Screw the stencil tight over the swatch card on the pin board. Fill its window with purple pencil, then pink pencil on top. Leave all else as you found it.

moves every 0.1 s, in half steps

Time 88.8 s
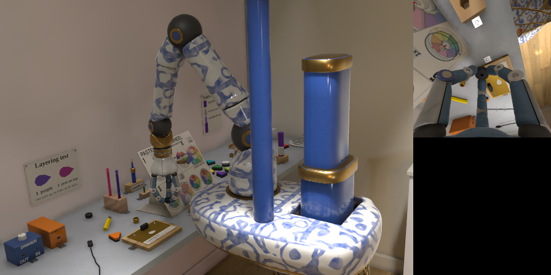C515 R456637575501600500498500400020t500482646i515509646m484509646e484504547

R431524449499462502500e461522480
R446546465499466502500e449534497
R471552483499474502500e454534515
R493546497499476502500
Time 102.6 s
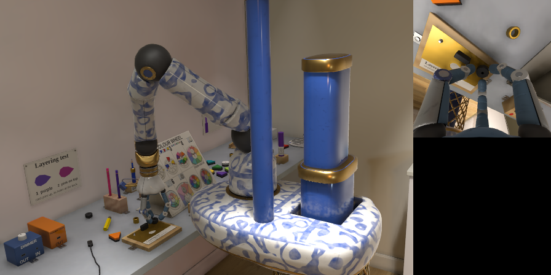C515 R446650568500600500537500593030t500477647i520512647m481511647e464521523

R500498500500396500500
R500498500500398500500
R500500500498398499500
R500500500498398499500e509488530
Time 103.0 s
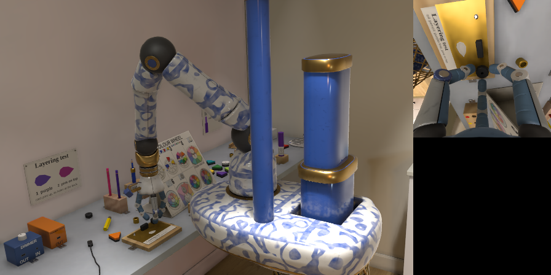C515 R446650568500600500460500592030t500477647i520512647m481511647e467517532

R500500500500398500500
R500500500500398500500
R502500501498398499500
R500498500498396499500
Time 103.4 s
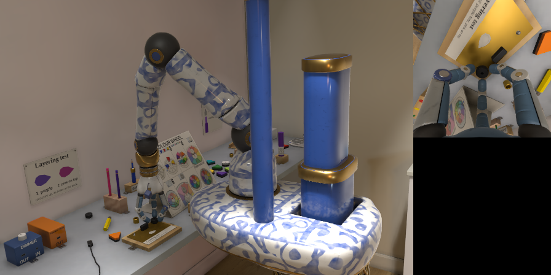C515 R446650569500600500407500536030t500477647i520512647m481511647e469514539

R500498500500398500500
R501500498500398500500
R500500500500398500500e508496527
R500500500498398499500
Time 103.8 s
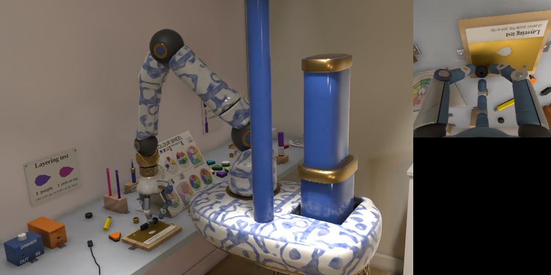C515 R446650568500600500409500459030t500477647i520512647m481511647e472513546

R500500500498398499500
R502500501500398500500
R500500500500398500500
R500500500500400500500
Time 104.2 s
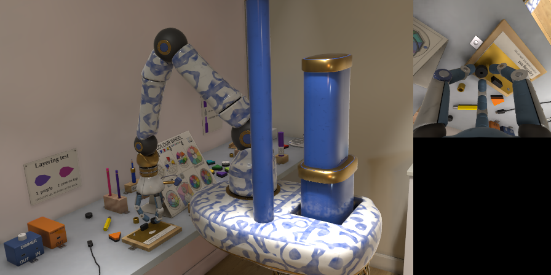C515 R446650568500600500466500406030t500477647i520512647m481511647e474512553

R500502500500398500500e507500523
R500504500498398499500
R500504500498398499500
R500502500499400502500
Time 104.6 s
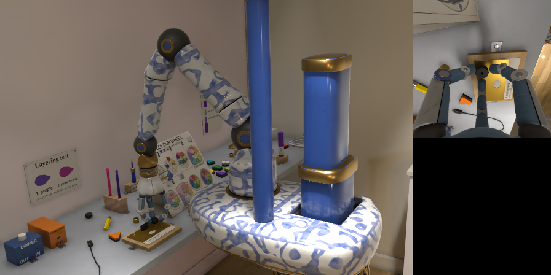C515 R446650569500600500543500410029t500477647i520512647m482510646e475512559

R501502498499406502500m499501500
R500502500500442500500e502504510
hold
hold
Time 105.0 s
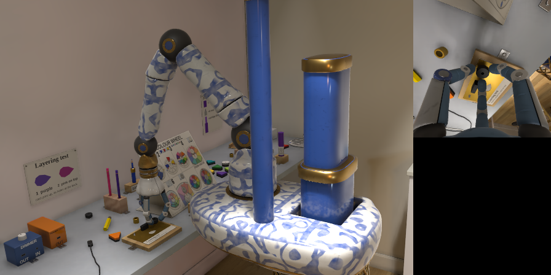C515 R446651568500600500572500431030t500477647i520512647m481511646e476513562

R502500501
R502500501500504500500t500503500i498498500m502499500
R500500500500516500500t500506500i496497500m504498500
R500500500500534500500i495497500
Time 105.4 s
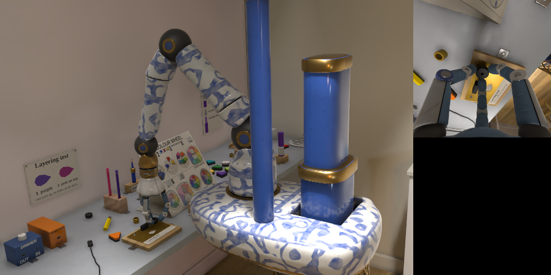C515 R446651569500600500565500424024t500480647i518510647m483510646e476513562

R500500500500562500500i495497500m504498500
R501500498500588500500t500500499i500500499m504498500
R501500498500598500500t500505498i495497498m503498499
R502500501501600498500t500510496i490495495m508495496
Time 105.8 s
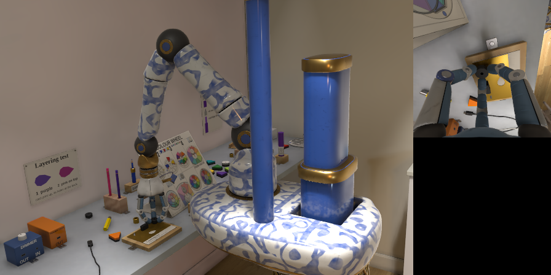C515 R446651569500600500504500400022t500480647i517509647m484509647e475513558

R502500501501600498500t500514494i485493492m512493492
R501500498500600500500i486492492m514493492e488502468
R501500498500600500500
R501498498500600500500i487492494m513493493
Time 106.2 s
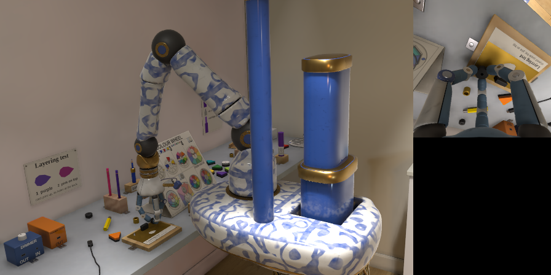C515 R446651569500600500433500426020t500481647i516509646m484509646e472513552

R501498498500600500500
R501498498500600500500
R501498498500600500500
R501500498501600498500
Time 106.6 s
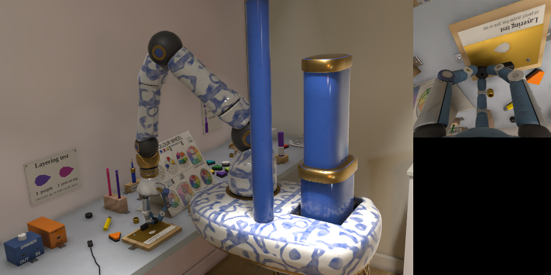C515 R446651569500600500400500495020t500482647i516509647m484509646e470514546

R501500498501600498500e486508459
R501498498500600500500
R501498498502600501500
R501498498502600501500
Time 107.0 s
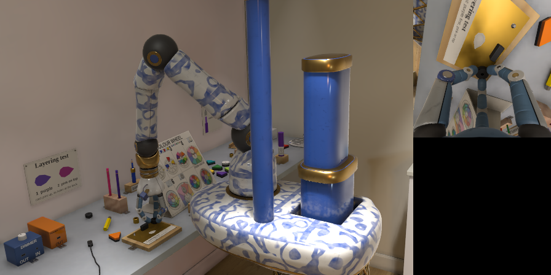C515 R446651569500600500425500566020t500482647i516510647m484509646e468516538

R501498498500600500500e489514460
R500498500500598500500
R500498500500600500500t500511495i487490492m514492492
R500500500500600500500
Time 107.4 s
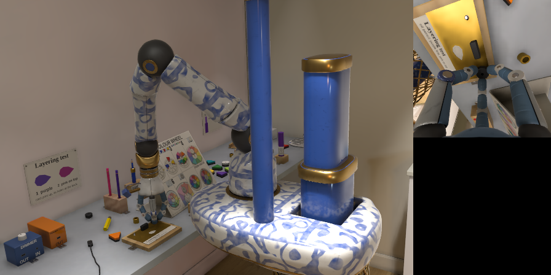C515 R447651569500600500493500600020t500482646i516509647m485509646e465519530

R500500500500600500500e488518462
R500498500502600501500
R500498500502600501500
R500498500500600500500
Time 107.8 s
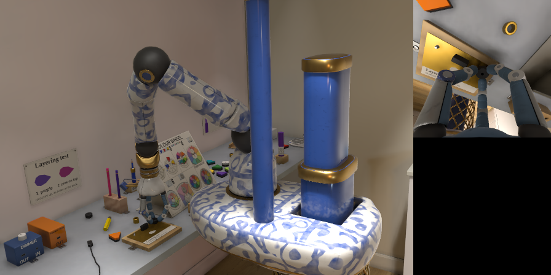C515 R447651568500600500565500576020t500482647i516509647m485509646e463523523

R500498500500600500500e492520468
R500498500500602500500i486492492m512491493
R500500500500600500500
R500498500500592500500e494518473
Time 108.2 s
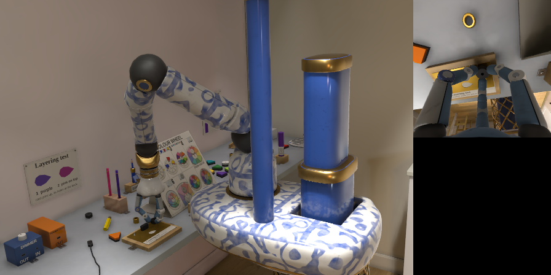C515 R447651568500600500599500510020t500482647i516509646m485509646e461527517

R502498501500558500500
R502500501500520500500
Rt500510496i489493494m511493494
R500498500t500508497i491494496m509494496
hold
Rt500506498i493495497m507496497
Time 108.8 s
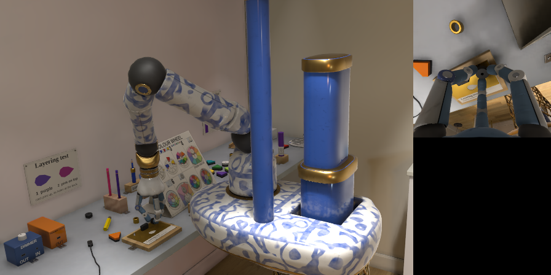C515 R447651568500600500600500493021t500482647i516509647m484509646e461529515

R501498498t500502499i497498499m503498499
R501496498t500499500i500500499m500500499
R500494500500496500500i501501500m499501500
R500494500500486500500t500499499i501501499m498501499
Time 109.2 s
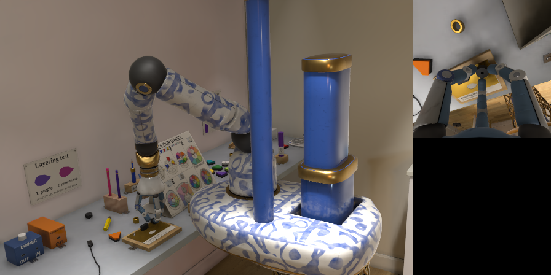C515 R447650568500600500600500496023t500480647i518510647m484509646e461528515

R500494500500452500500t500498500i502501500m497501500
R500496500500416500500t500497500m498501500
R500498500500400500500e508480521
R500500500500398500500m499501501
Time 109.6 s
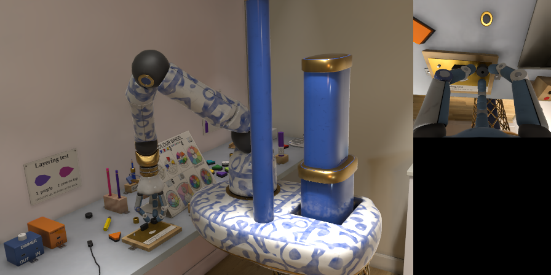C515 R447650568500600500583500556028t500478647i519511647m482510646e463524518

R500500500500396500500
R500498500500396500500
R500498500500398500500e509482528
R500500500500398500500
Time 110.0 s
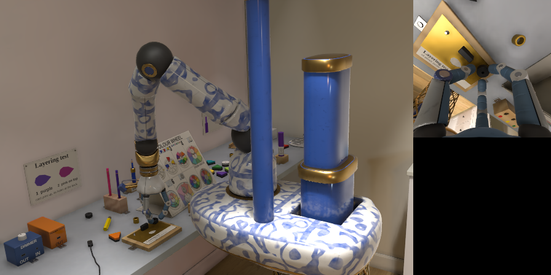C515 R446649568500600500518500598029t500477647i519511647m481511647e465520525

R502500501500398500500
R502498501500398500500
R500498500498398499500
R500500500498398499500e509490530
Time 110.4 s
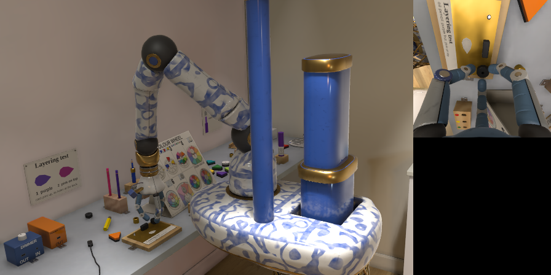C515 R446649568500600500443500582029t500477647i519511647m481511647e468516533

R499500502500398500500
R500500500500398500500
R500500500500398500500
R500500500500396500500
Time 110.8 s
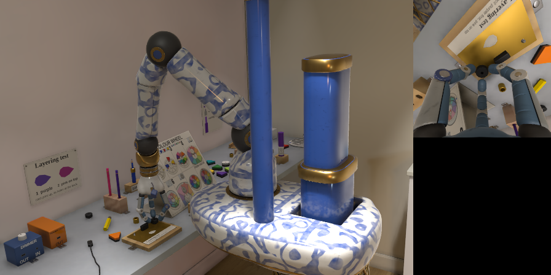C515 R446650568500600500401500516029t500477647i519511647m481511647e470514541

R500500500498398499500
R500498500498398499500
R500500500500398500500
R500500500500400500500e505496522
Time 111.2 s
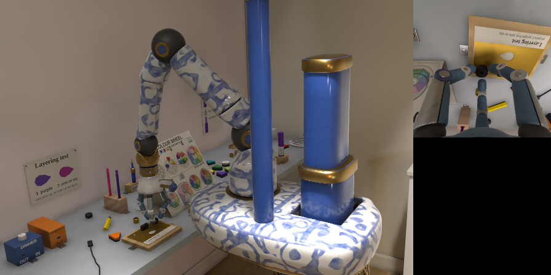C515 R446650568500600500419500441029t500477647i519511647m481511647e472512548

R501500498500400500500
R501500498500398500500
R500500500498398499500
R500502500498398499500
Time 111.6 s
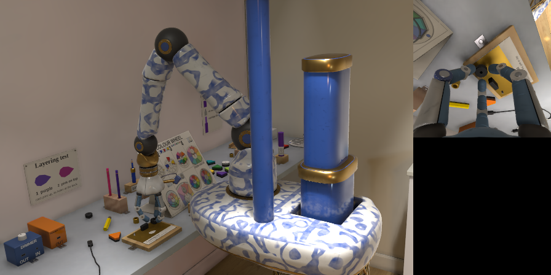C515 R446650568500600500485500401029t500477647i519511647m481511647e474512554

R500504500500398500500
R500504500500398500500
R500502500500398500500e507504523
R500504500500406500500m499502500
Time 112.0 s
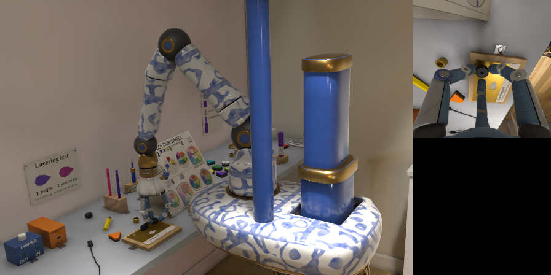C515 R446650568500600501559500420027t500477647i519511647m482510646e476512560

R501502498500442500500m498502500
hold
hold
hold
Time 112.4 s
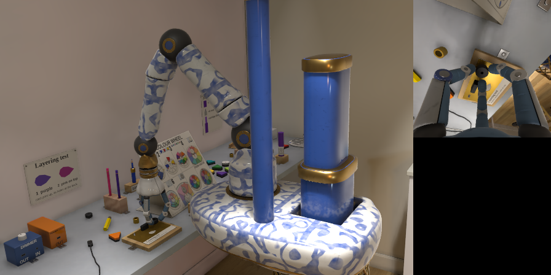C515 R446651568500600501572500431029t500477647i519511647m480512646e476513562

R500500500500516500500t500506500i495498500m504498500
R500500500500536500500
R500500500500564500500t500506500i495498500
R500500500500588500500t500500499i500500499m504497500e491500476
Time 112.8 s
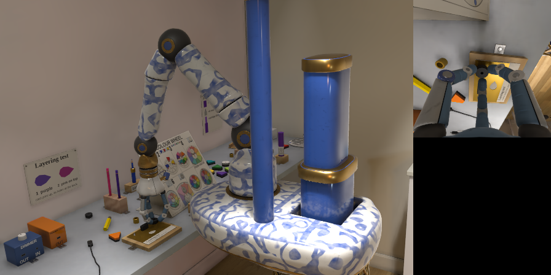C515 R446651569500600500542500409023t500480648i517511648m484510646e476513560

R502500501500598500500
R501500498500600500500m501499500
R502500501500602500500t500509497i493495497m504498497
R502500501500602500500t500513496i488493495m509495495e488502468
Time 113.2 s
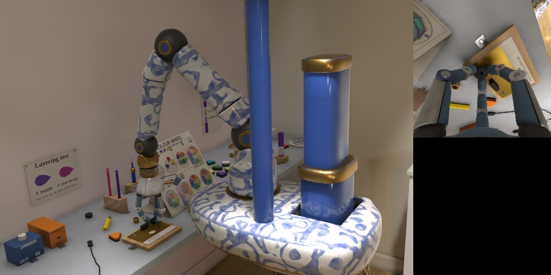C515 R446651569500600500466500406022t500480647i516510646m484509646e474513555

R503500499500600500500t500515494i485491493m513492492
R501500498501600498500m514492492
R501502498501598498500i489491494m514493493
R501502498500598500500t500507498i496494498m508497497
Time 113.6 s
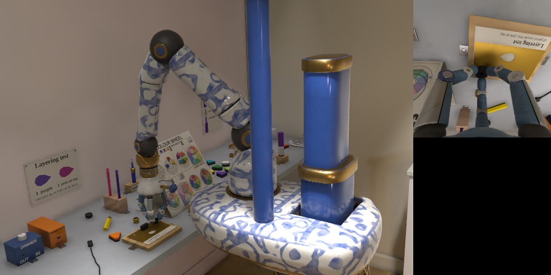C515 R446650569500600500410500457019t500482647i513509645m485508646e471513548

R501502498500600500500i496495498m507497497
R501502498500600500500
R501502498500600500500
R500502500500600500500e485512460
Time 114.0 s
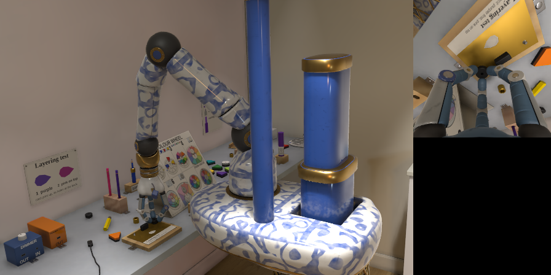C515 R446650569500600500406500533020t500482647i515510646m484510646e469514542

R500502500501598498500
R501502498501598498500
R501502498500600500500
R501502498500600500500
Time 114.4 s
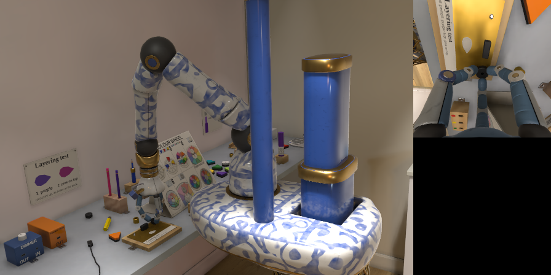C515 R446650568500600500456500590020t500482647i515510646m485510646e467517533

R500502500500600500500i494493497
R500502500500600500500t500506498e488518462
R501502498500600500500
R501502498501600498500t500506497
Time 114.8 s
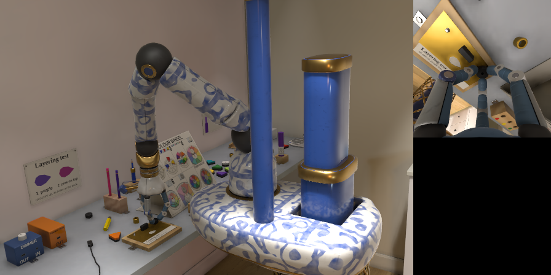C515 R446650568500600500532500595020t500482647i515510647m485510646e464521526

R500502500501598498500
R500502500500598500500e489522466
R501502498500600500500
R501502498500600500500
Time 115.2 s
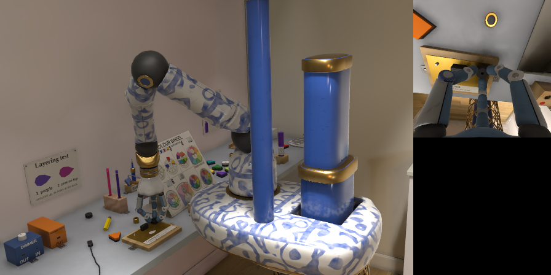C515 R446651568500600500589500546020t500482647i515509647m485510646e462525519

R500502500500600500500
R500502500500592500500e492520474
R501502498501556498500i492494496
R500502500501520498500
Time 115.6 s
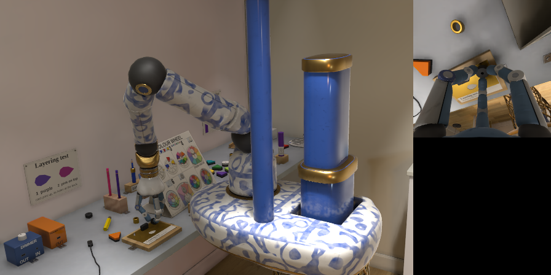C515 R446651568500600500600500493019t500482647i516509647m486510646e461529514

hold
hold
R501500498t500504498i494496497m504497498
R499498497t500501499i498499499m501499499
R499498497500494500500t500499500i501500500m499500500
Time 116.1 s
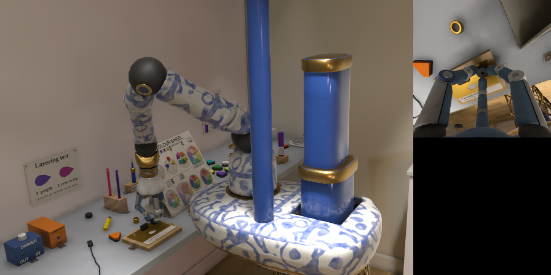C515 R446650568500600501600500492020t500482647i516510647m486510646e461529514

R501498498500484500500t500498500i501500500m498501500
R501496498498450499500t500497500i501500499
R500496500498414499500t500497500i502501499m497502500
R499498502500398500500t500497500e508480526
